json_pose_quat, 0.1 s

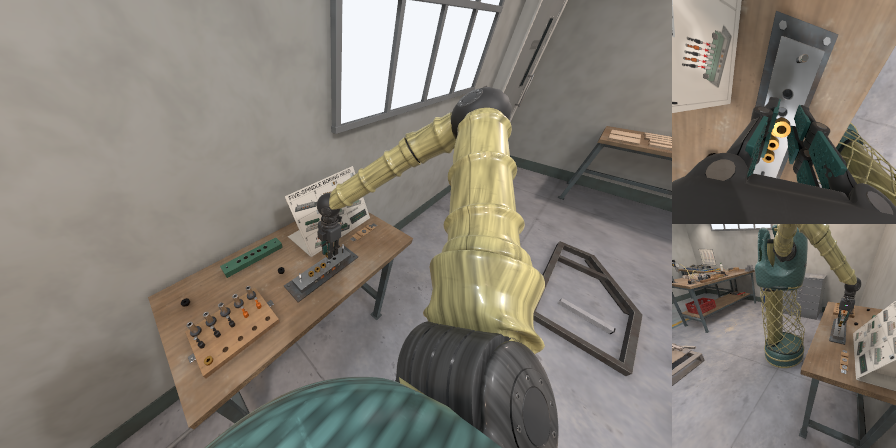R 613 -465 918, -1 1 -100, -100 -2 1, 22. Base. Camera 115 -58 1607, 57 -51 -64, -66 -75 0
{"arm": {"position": [0.613, -0.465, 0.918], "rotation": [0.001, 0.714, -0.700, -0.007], "gripper": 0.022}, "base": [0.000, 0.000, 0.000]}

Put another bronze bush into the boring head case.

{"arm": {"position": [0.613, -0.467, 0.900], "rotation": [0.001, 0.714, -0.700, -0.003], "gripper": 0.000}}
